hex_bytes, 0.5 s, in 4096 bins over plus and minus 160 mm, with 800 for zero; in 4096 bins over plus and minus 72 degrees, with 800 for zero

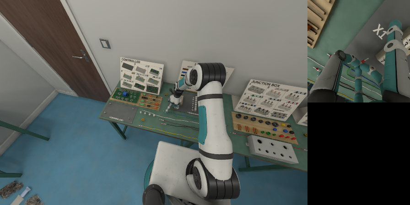R 184 873 542, -4 100 -3, 88 2 -48, 4, tips 0 -9 132, 103 -33 138, 7 8 133, -7 8 133, -103 -33 138. Base. Camera 1760, 0 83 55, 100 0 0

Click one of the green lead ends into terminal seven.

8619A88938147B7767FFF800800800800800800800800800800800800800800800800800800
